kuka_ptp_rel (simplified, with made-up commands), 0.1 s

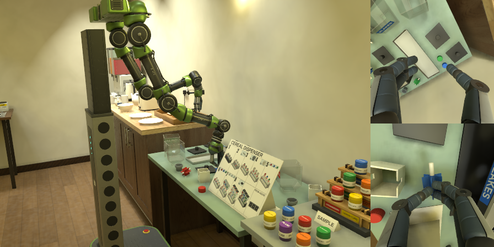R joints 13 14 55 -8 -97 -18, 484 -321 823, 20 3 -98, 98 9 20, 0, tips 0 -7 144, 12 7 146, -12 7 146. L joints -12 18 91 -34 -87 -125, 608 176 1070, 0 0 -100, 66 75 0, 57, tips 0 38 146, 12 -37 147, -12 -37 147. Torso joints 824. Base. Camera -428 -1952 1494, 39 89 -22, 91 -41 -4

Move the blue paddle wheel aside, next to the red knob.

R: PTP_REL {A1 2.74, A2 -2.93, A3 5.57, A4 -0.37, A5 -0.11, A6 -5.66}
L: PTP_REL {A1 0.01, A2 0.04, A3 -0.09, A4 0.01, A5 0.03, A6 0.01}
L: GRIP(57.8)
